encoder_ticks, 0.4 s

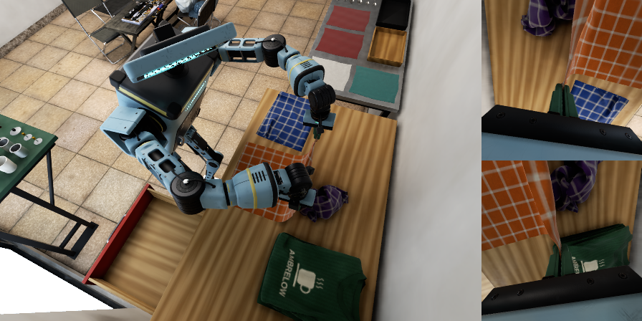R joints 124 30 -102 66 96 -82 -55, 653 -239 1010, 14 0 -99, 99 1 14, 2. L joints 123 11 -97 57 95 -85 -44, 648 83 1024, 15 -1 -99, -99 0 -15, 2. Torso joints 434. Base. Camera 620 -573 1852, -23 45 -86, 92 38 -5
3464,2385,892,2797,3143,1118,1424,2,3451,2171,940,2702,3131,1086,1550,2,434,0,0,2048

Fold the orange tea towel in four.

3436,2426,862,2893,3119,1173,1480,0,3428,2228,910,2851,3110,1141,1642,0,436,0,0,2048
